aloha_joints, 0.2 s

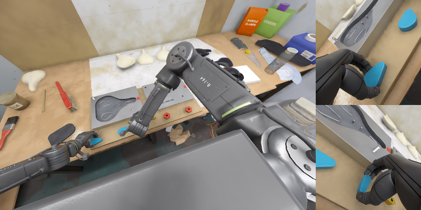R joints 90 2 -133 115 37 -76 137, 382 16 50, -1 0 -100, 100 -4 -1, 36, tips 13 14 104, 20 63 105, 5 63 105, -8 34 51, -18 34 46. L joints 72 78 -124 126 2 -35 80, 361 275 32, 1 0 -100, -95 32 -1, 33, tips 13 -15 104, 20 -62 105, 5 -61 105, -8 -33 52, -18 -33 47. Torso joints 731. Camera 119 -19 635, 50 -16 -85, -31 -95 0
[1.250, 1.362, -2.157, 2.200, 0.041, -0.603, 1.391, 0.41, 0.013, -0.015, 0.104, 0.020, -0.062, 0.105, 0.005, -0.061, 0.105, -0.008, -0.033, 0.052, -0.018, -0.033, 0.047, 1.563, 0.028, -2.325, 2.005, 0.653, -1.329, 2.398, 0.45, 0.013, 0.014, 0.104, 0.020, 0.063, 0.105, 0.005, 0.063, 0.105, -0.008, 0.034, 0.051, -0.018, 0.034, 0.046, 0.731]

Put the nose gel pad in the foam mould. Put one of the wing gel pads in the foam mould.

[1.250, 1.362, -2.157, 2.200, 0.041, -0.605, 1.391, 0.23, 0.014, -0.029, 0.102, 0.019, -0.055, 0.104, 0.005, -0.054, 0.103, -0.008, -0.033, 0.051, -0.017, -0.033, 0.045, 1.705, 0.139, -2.249, 2.029, 0.793, -1.112, 2.057, 0.26, 0.014, 0.029, 0.101, 0.019, 0.056, 0.103, 0.005, 0.056, 0.103, -0.008, 0.034, 0.050, -0.018, 0.034, 0.045, 0.731]
